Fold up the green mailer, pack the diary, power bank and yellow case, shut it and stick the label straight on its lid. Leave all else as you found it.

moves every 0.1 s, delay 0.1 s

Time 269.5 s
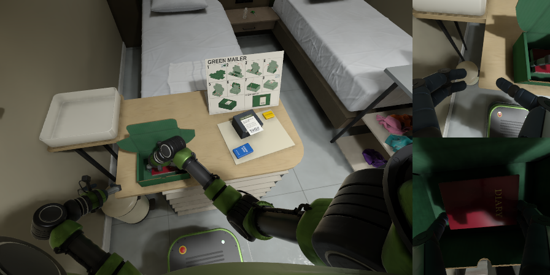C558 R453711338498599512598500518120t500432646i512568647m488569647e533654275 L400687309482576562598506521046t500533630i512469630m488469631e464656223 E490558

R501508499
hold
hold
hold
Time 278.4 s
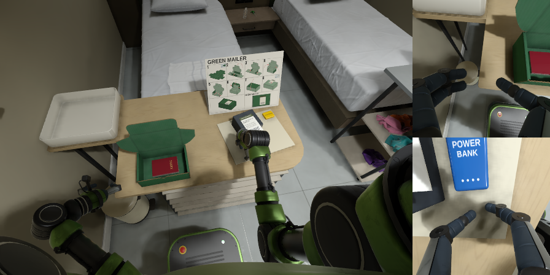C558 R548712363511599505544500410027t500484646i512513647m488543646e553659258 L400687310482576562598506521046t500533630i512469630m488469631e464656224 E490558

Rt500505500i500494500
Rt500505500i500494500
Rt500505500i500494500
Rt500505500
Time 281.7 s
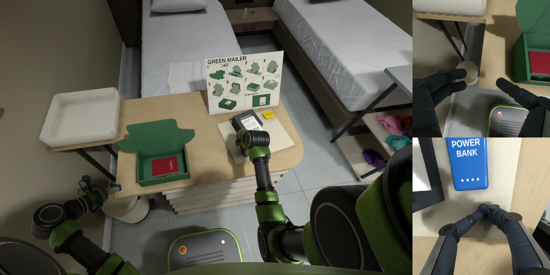C558 R548712363511599505544500410000t500495645i512505647m488516647e553659258 L400687310482576562598506521046t500533630i512469630m488469631e464656224 E490558

Rm500495500
R500500500t500492500i500508500
R500494500t500484500i500516500m500505499
R501488500501499500500t500476500i500523500m500515499
R504486501501492501500t500474500i500525500m500524499
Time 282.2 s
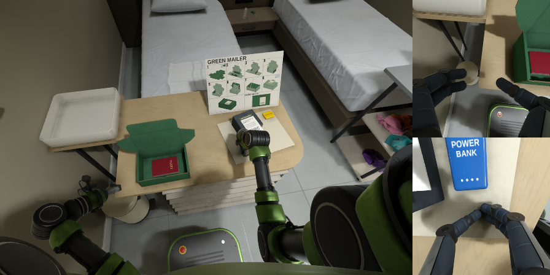C558 R548711363511599505544500410012t500485645i512514647m488515647e553659258 L400687310482576562598506521046t500533630i512469630m488469631e464656224 E490558

R508487501502485502500t500472500i500528500m500528500
R512490501502479502500t500472500i500529500m500528500
R513491501503476502500t500472500i500530499m500528500
R513493502504475502500t500476500i500525499m500523500
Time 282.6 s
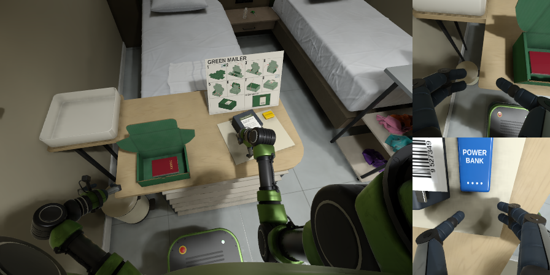C558 R551707363508599509559502419077t500452646i512546647m488546647e554659258 L400687309482576562598506521046t500533630i512469630m488469631e464656224 E490558

R513493502504476502500m500516499
R513494502504476502500m500508500
R513494502504476501500m500503500
R513495502504476500500
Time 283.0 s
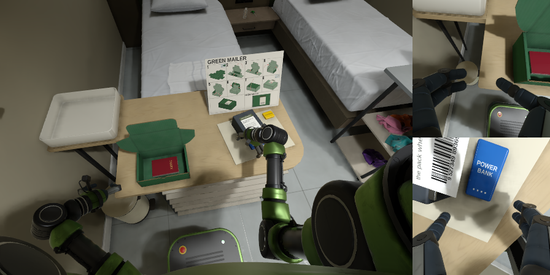C558 R555705364503599515579507439116t500433646i512565646m488566647e554659261 L400687309482576562598506521046t500533630i512469630m488469631e464656223 E490558

R512495502504476500500
R512496502505476500500
R513496502505476500500
R513497502506476499500
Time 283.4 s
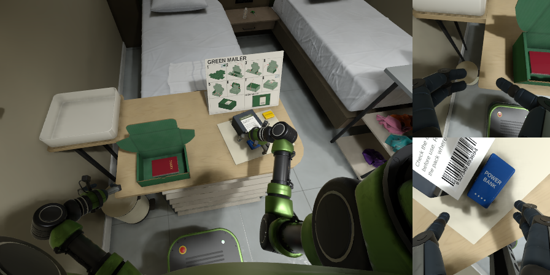C558 R559703365498598520593510464116t500432646i512566646m488566647e556658265 L400687309482576562598506521046t500533630i512469630m488469631e464656223 E490558

R513497502506476499500
R512498502506476498500
R513498502506476498500
R512499502506477498500
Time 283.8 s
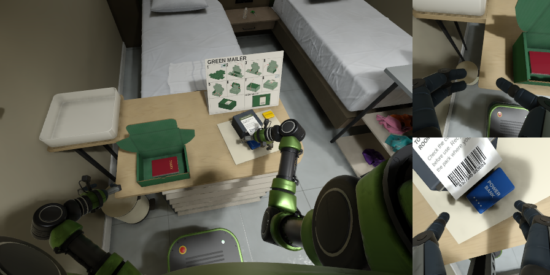C558 R563703366493596526599510492116t500432646i512566646m488566647e558658269 L400687309482576562598507521046t500533630i512469630m488469631e464656223 E490558

R513499502507477498500
R512500502507477497500
R513500502508477497500
R512501502508477496500
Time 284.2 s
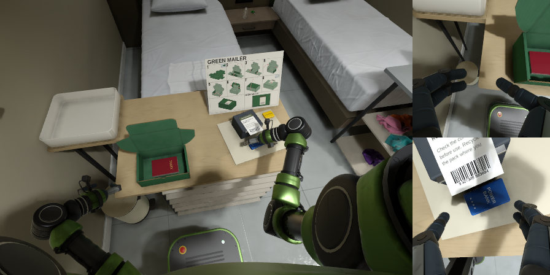C558 R567703367488594531598506519116t500432646i512566646m488566647e560657274 L400687309482576562598507521046t500533630i512469630m488469631e464656223 E490558

R512500502508478496500
R508500501505485497500
R504500500503492499500
hold
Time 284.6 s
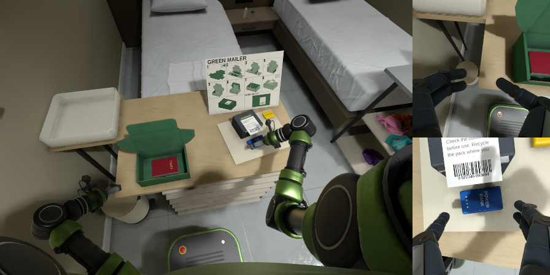C558 R570703368484592535591500541116t500432646i512566646m488566647e562656276 L400687309482576562598507521046t500533630i512469630m488469631e464656223 E490558

R500499499500499500500
hold
hold
hold
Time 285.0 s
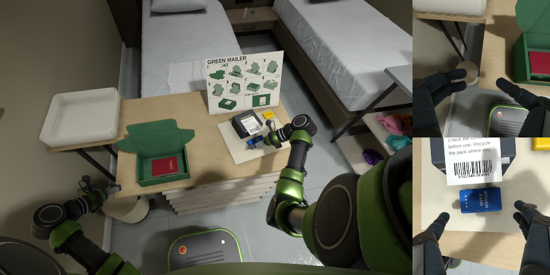C558 R571703368483592535590500543116t500432646i512566646m488566647e562656277 L400687309482576562598507521046t500533630i512469630m488469631e464656223 E490558

hold
hold
R499499498
hold
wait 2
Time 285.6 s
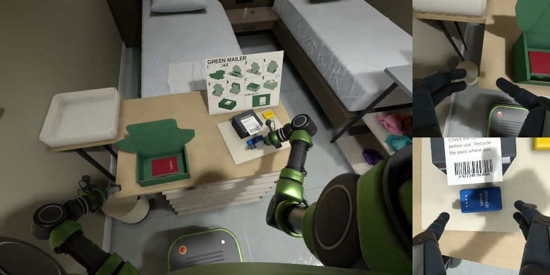C558 R570703368483592535591500542116t500432646i512566646m488566647e562656277 L400687309482576562598507521046t500533630i512469630m488469631e464656223 E490558

R498505503495501497500t500504500i500497500m500496500
R497512507490502495500t500507501i500494501m500495501
R495515510486502493500t500503500i500497500m500498500
R496516510486502494500t500508501i500493501m500494501
R496514508488501494500t500499499i500501499m500500499
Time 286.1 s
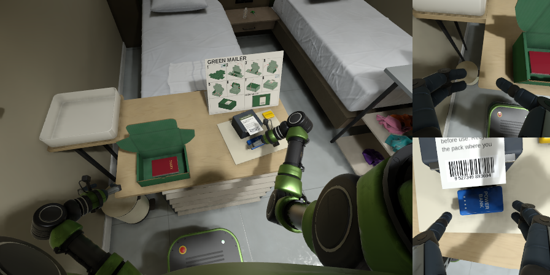C558 R570707370489596525591500541108t500437646i512562647m488562647e563654284 L400687309482576562598507521046t500533630i512469630m488469631e464656223 E490558

R497512506490500495500i500501500
R497508504492500496500
R498506503494500497500
R498503502t500499500
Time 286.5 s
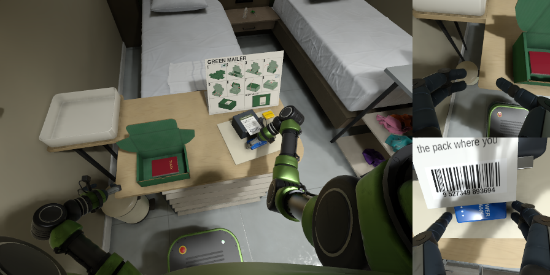C558 R569711372494599513591500540108t500437645i512562647m488562646e563651290 L400687309482576562598507521046t500533630i512469630m488469631e464656223 E490558

hold
hold
hold
Rt500505500i500496500m500495500
Rm500494500
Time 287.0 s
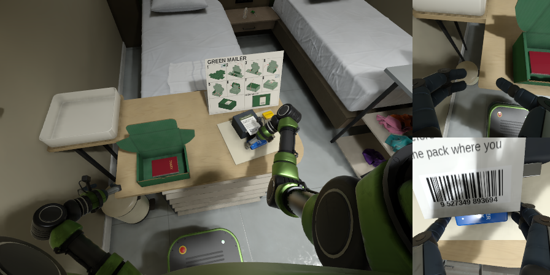C558 R568712373495599511591500540108t500437645i512562647m488562646e564651291 L400687309482576562598507521046t500533630i512469630m488469631e464656223 E490558

Rt500505500i500495500m500494500
Rt500505500i500495500m500494500
Rt500506500i500495500m500494500
Rt500506500i500495500m500494500
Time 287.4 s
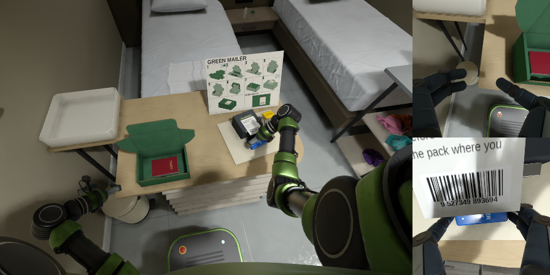C558 R568712373495599512591500540095t500443645i512556647m488555646e564651291 L400687309482576562598507521046t500533630i512469630m488469631e464656223 E490558

Rt500501500i500495500m500494500
Ri500495500m500499500
Rt500506501i500497501m500495501
Rt500516501i500492501m500489501
Rt500525499i500485500m500482500
Rt500526499i500482500m500480500
Ri500481500m500479500
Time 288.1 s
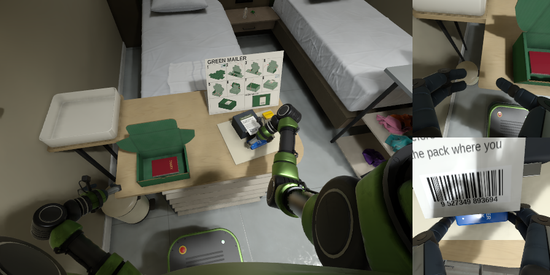C558 R568712373495599512591500540089t500447645i512553647m488553646e563651291 L400687309482576562598507521046t500533630i512469630m488469631e464656223 E490558

Rm500478500
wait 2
R502494495505500503500
R500487489509500504500
R486480475510503504500
R467476461508506502500
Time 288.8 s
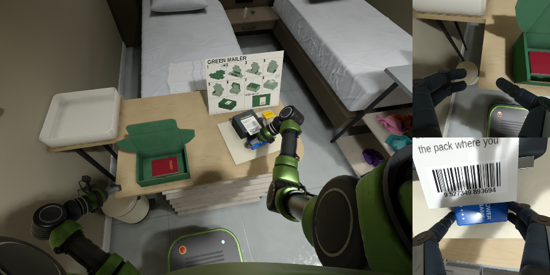C558 R568709370492598519592500540089t500447645i512553647m488553646e562654284 L400687309482576562598507521046t500533630i512469630m488469631e464656223 E490558

R452474451505506501500
R445474449501505500500
R441475451498503500500
R439477454496502501500
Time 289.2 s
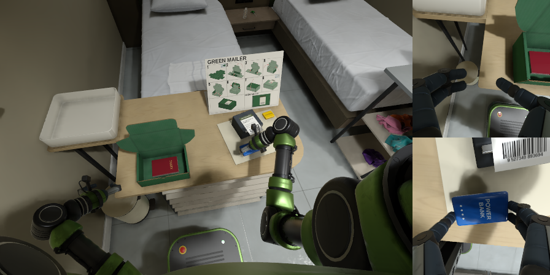C558 R551700355494597523594498534089t500447645i512553647m488553646e555658264 L400687309482576562598507521046t500533630i512469630m488469631e464656224 E490558

R437479458495501501500
R435480461495501501500
R433482464496502500500
R430483467497503500500
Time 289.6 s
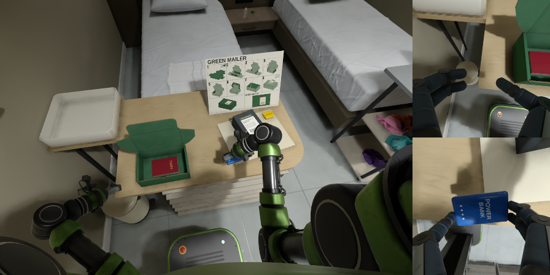C558 R529694341494598518595500532089t500447645i512553647m488553646e553659253 L400687309482576562598507521046t500533630i512469630m488469631e464656223 E490558

R427485472498503500500
R425487477498504501500
R423490483498504501500
R422492488498504501500
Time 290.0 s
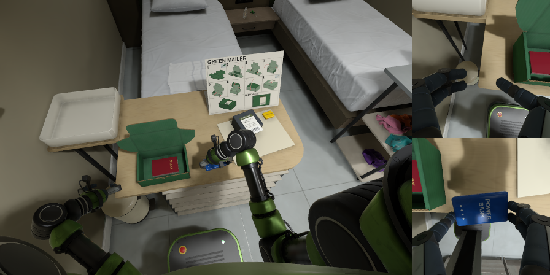C558 R505689333496599516596500528089t500447645i512553647m488553646e554659253 L400687310482576562598507521046t500533630i512469630m488469631e464656224 E490558

R421494494498504501500
R420497499498504501500
R420499505498504500500
R420501509499504500500
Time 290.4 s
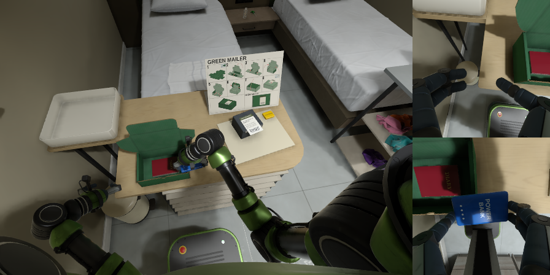C558 R479688332497599513597500523089t500447645i512553647m488553646e547658263 L400687309482576562598507521046t500533630i512469630m488469631e464656224 E490558

R421502514499504500500
R426504516499504501500
R447503513
R472501508500501501500
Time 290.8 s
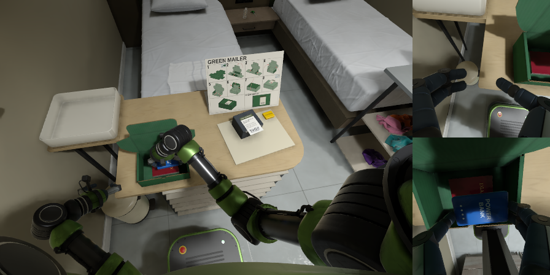C558 R457690336498599512598500519089t500447645i512553647m488553646e537655272 L400687309482576562598506521046t500533630i512469630m488469631e464656223 E490558

hold
hold
hold
hold
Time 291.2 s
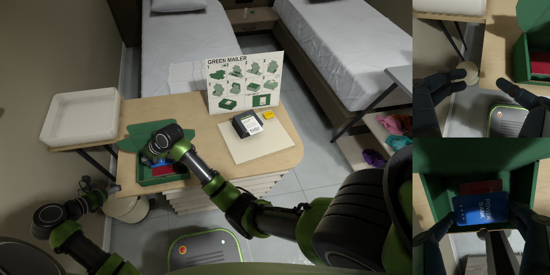C558 R452690338498599512598500519089t500447645i512553647m488553646e532654276 L400687309482576562598506521046t500533630i512469630m488469631e464656223 E490558

hold
hold
R501499500
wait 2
R501514499
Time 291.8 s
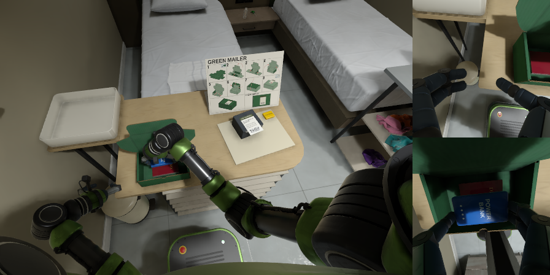C558 R453690338497599512598500519089t500447645i512553647m488553646e532654276 L400687309482576562598506521046t500533630i512469630m488469631e464656223 E490558

R501528500
R501539499
R501540499
R501534499
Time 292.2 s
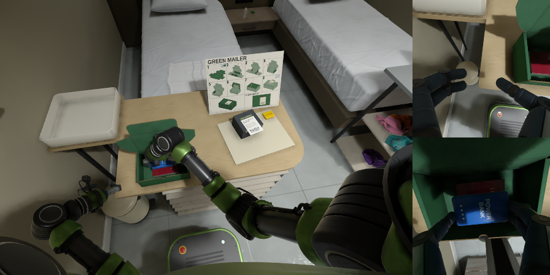C558 R453699338498599512598500519089t500447645i512553647m488553646e533654275 L400687309482576562598506521046t500533630i512469630m488469631e464656223 E490558

R501528499
R501519499
R501514499
hold
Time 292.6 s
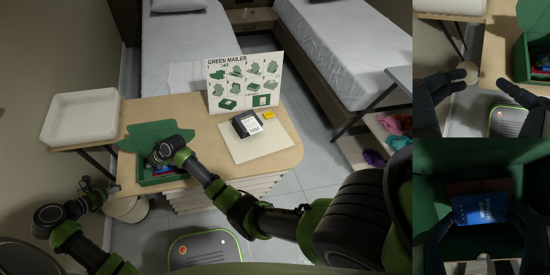C558 R453709338498599512598500519089t500447645i512553647m488553646e533654275 L400687309482576562598506521046t500533630i512469630m488469631e464656223 E490558

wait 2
Rt500518499i500485500m500484500
R501501500t500506500i500495500m500494500
Rt500499500i500501500m500501500
Rt500498500i500502500m500502500
Rt500497500i500503500m500503500
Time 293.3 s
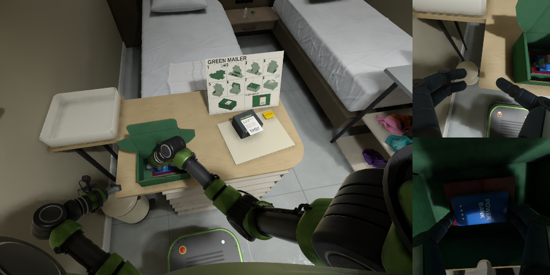C558 R452710338498599512598500519093t500444645i512555647m488555646e533654275 L400687309482576562598506521046t500533630i512469630m488469631e464656224 E490558

R501500499t500496500i500504500m500504500
Rt500490500i500509500m500510500
Rt500492500i500507500m500511500
Rt500495500m500510500
Rm500503500
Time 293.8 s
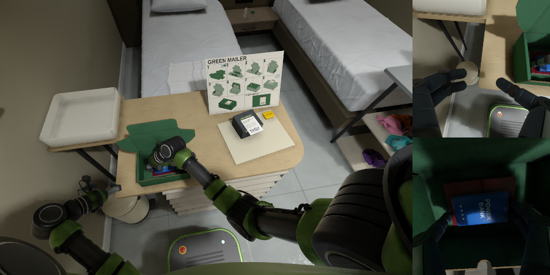C558 R453710338498599512598500519110t500436645i512562647m488564646e533654275 L400687309482576562598506521046t500533630i512469630m488469631e464656223 E490558

Rm500498501
hold
hold
R501494499m500498500
R501485499
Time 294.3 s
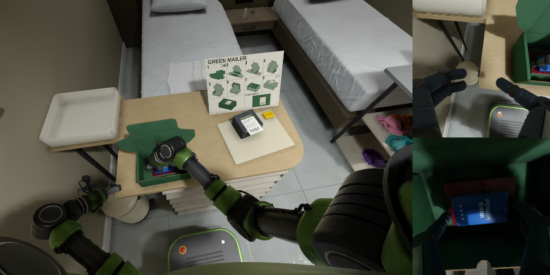C558 R453710338498599512598500519111t500436645i512563647m488564647e533654275 L400687309482576562598506521046t500533630i512469630m488469631e464656224 E490558

R500466500
R503450499500501500500
R518448496500505500500
R539458492499509500500
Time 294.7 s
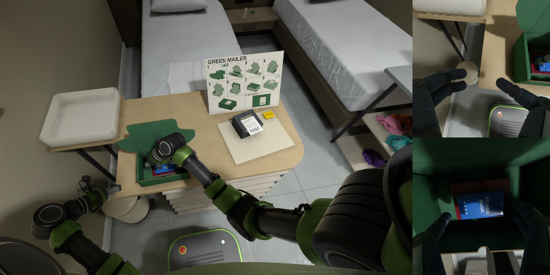C558 R453698338497599512598501518110t500436645i512563647m488563647e534655274 L400687309482576562598506521046t500533630i512469630m488469631e464656223 E490558

R561474489499515500500
R575485489498518500500
R583492492498521500500
R586495497498522499500
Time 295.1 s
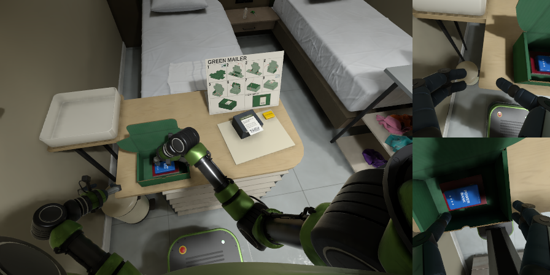C558 R472689335498599511600501502110t500436645i512563647m488563647e546658264 L400687309482576562598506521046t500533630i512469630m488469631e464656224 E490558

R586496504499523499500
R586496510499523499500
R585497518499523499500
R583498524499523499500
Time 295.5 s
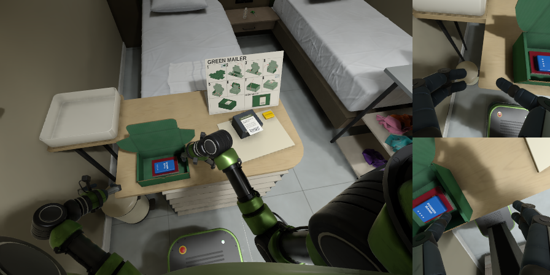C558 R500688337501600510597502476110t500436645i512563647m488563647e554659253 L400687310482576562598506521046t500533630i512469630m488469631e464656224 E490558

R580498531500522499500
R578499537500522498500
R575499543500522498500
R573500548500521498500
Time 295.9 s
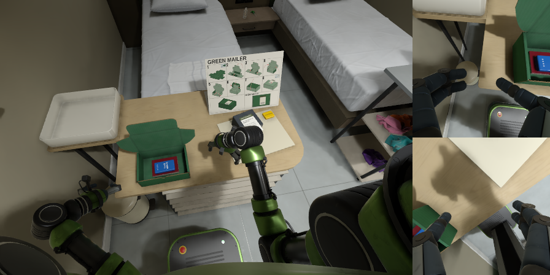C558 R527687347503600508588501452110t500436645i512563647m488563647e553659255 L400687310482576562598506521046t500533630i512469630m488469631e464656224 E490558

R570500552500521498500
R567500556500520498500
R564500559501520498500
R562500562501519499500
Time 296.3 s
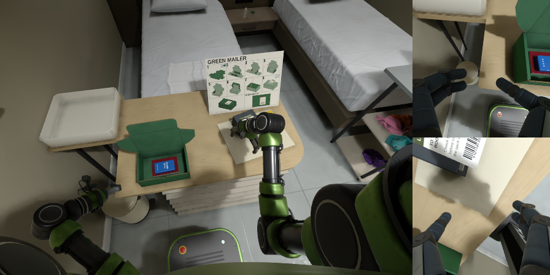C558 R550687365506600506574500433110t500436645i512563647m488563647e555658269 L400687309482576562598506521046t500533630i512469630m488469631e464656224 E490558

R559500564501518499500
R556500567501517499500
R553501569501517498500
R551501571502517498500
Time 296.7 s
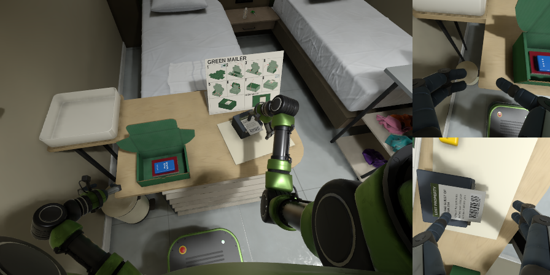C558 R569688386508600505559499419110t500436645i512563647m488563647e560652289 L400687309482576562598506521046t500533630i512469630m488469631e464656223 E490558

R549501572502516498500
R545503571502515498500
R538515561502513499500
R529526547502510499500
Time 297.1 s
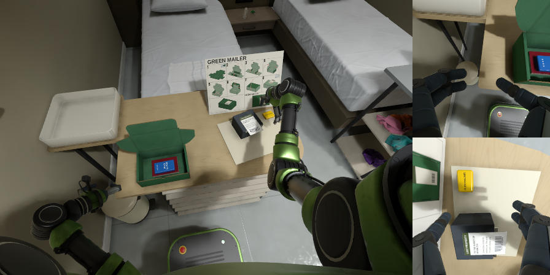C558 R585689410510599504543499410110t500436645i512563647m488563647e567639310 L400687309482576562598507521046t500533630i512469630m488469631e464656223 E490558

R517525527
R508514512
R502505503501501499500
hold
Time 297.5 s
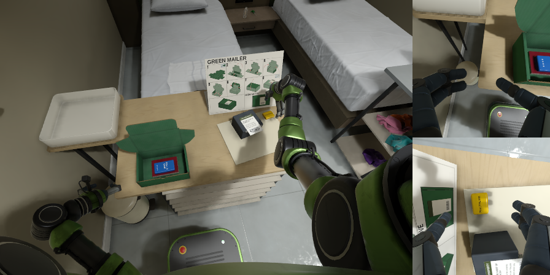C558 R591696419511599504537500407110t500436645i512563647m488563647e569634316 L400687309482576562598507521046t500533630i512469630m488469631e464656223 E490558

R500499499
hold
hold
hold
hold
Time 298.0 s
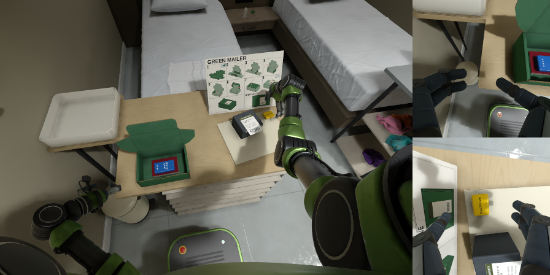C558 R591696419511599504536500407110t500436645i512563647m488563647e569633317 L400687309482576562598507521046t500533630i512469630m488469631e464656223 E490558

hold
R499505500t500509500i500492500m500492500
R498511501t500513500i500489500m500488500
R498516501t500513500i500489500m500488500
R499517500t500513500i500489500m500488500
R500518499t500513500i500489500m500488500
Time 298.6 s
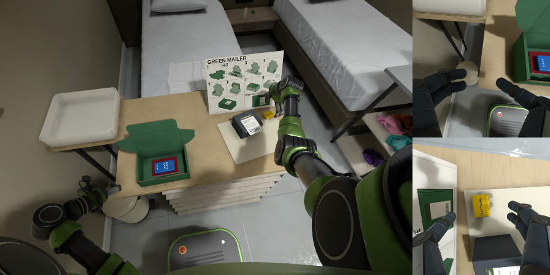C558 R591700420511599504536500407087t500448645i512553647m488552647e569632318 L400687309482576562598507521046t500533630i512469630m488469631e464656223 E490558

R500517499t500512500i500488500m500488500
R500516499501501500500t500505500i500490500m500495500
R499515499t500504500i500495500m500495500
R499513498t500501500i500499500m500499500
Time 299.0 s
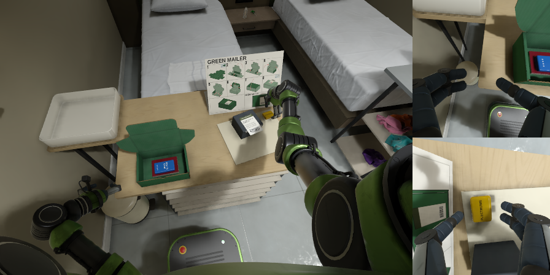C558 R591706420511599504536500407064t500460645i512540647m488541647e570631319 L400687309482576562598507521046t500533630i512469630m488469631e464656223 E490558

R499512498t500507500i500497500m500495500
R500509499t500501500i500498500m500498500
R500507499t500506499i500495499m500495499
R500505499t500498500i500499500m500499500
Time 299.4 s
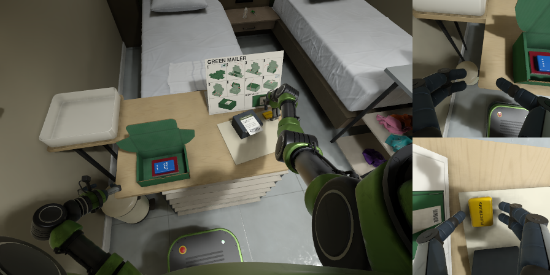C558 R591710420511599504535500406057t500463645i512538647m488538647e570630320 L400687309482576562598507521046t500533630i512469630m488469631e464656223 E490558

R499504499
Rm500501500
Rm500501500
hold
